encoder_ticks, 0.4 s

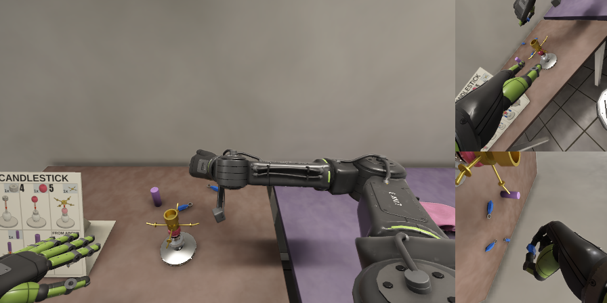R joints 58 62 -66 120 20 -67 8, 542 -311 188, 48 -60 -64, 78 63 0, 5, tips 18 32 107, 18 60 108, 7 44 65, -10 42 58, -22 41 52. L joints 121 51 -125 129 -97 35 -154, 392 104 208, 1 -1 -100, -58 82 -1, 47, tips 69 -88 87, 34 -144 96, 6 -155 100, -23 -148 93, -49 -123 83. Torso joints 457. Base. Camera 94 -52 624, 66 -48 -58, -59 -81 0
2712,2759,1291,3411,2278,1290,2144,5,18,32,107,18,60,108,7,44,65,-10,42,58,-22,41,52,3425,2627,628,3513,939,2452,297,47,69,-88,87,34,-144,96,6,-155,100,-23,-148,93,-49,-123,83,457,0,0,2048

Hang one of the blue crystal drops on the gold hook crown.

2692,2634,1209,3562,2066,1066,2166,0,18,35,105,19,55,106,7,44,65,-11,43,58,-21,41,52,3424,2627,628,3513,938,2451,298,47,69,-88,87,34,-146,94,6,-157,97,-23,-148,93,-49,-123,82,458,0,0,2048
